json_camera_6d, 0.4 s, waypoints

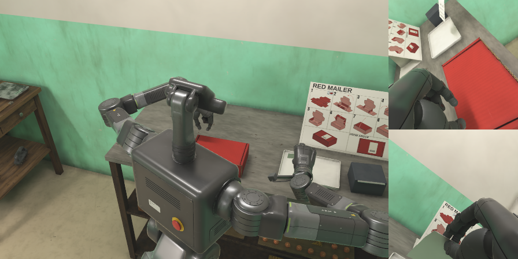R 400 94 1384, 21 2 98, 13 -99 0, 0, tips 15 40 123, 24 50 124, 6 52 124, -10 43 56, -22 42 51. L 43 -9 1604, 3 80 60, -96 -15 23, 11, tips 15 -28 125, 15 -65 126, 7 -44 74, -10 -40 66, -22 -39 59. Base. Camera 1944, -3 -80 -60
{"right": {"position": [0.400, 0.094, 1.384], "rotation": [-0.969, -0.129, 0.213, 0.131, -0.991, -0.004], "gripper": 0.000, "thumb": [0.015, 0.040, 0.123], "index": [0.024, 0.050, 0.124], "middle": [0.006, 0.052, 0.124], "ring": [-0.010, 0.043, 0.056], "little": [-0.022, 0.042, 0.051]}, "left": {"position": [0.043, -0.009, 1.604], "rotation": [-0.275, 0.583, -0.765, -0.961, -0.145, 0.235], "gripper": 0.011, "thumb": [0.015, -0.028, 0.125], "index": [0.015, -0.065, 0.126], "middle": [0.007, -0.044, 0.074], "ring": [-0.010, -0.040, 0.066], "little": [-0.022, -0.039, 0.059]}, "base": [0.000, 0.000, 0.000]}

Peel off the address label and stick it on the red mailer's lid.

{"right": {"position": [0.315, 0.068, 1.422], "rotation": [-0.963, -0.143, 0.231, 0.145, -0.989, -0.005], "gripper": 0.000, "thumb": [0.015, 0.050, 0.119], "index": [0.022, 0.046, 0.122], "middle": [0.005, 0.049, 0.122], "ring": [-0.011, 0.043, 0.055], "little": [-0.022, 0.042, 0.051]}, "left": {"position": [0.042, -0.009, 1.605], "rotation": [-0.275, 0.583, -0.765, -0.961, -0.145, 0.235], "gripper": 0.011, "thumb": [0.015, -0.028, 0.125], "index": [0.015, -0.065, 0.126], "middle": [0.007, -0.044, 0.074], "ring": [-0.010, -0.040, 0.066], "little": [-0.021, -0.039, 0.059]}, "base": [0.000, 0.000, 0.000]}
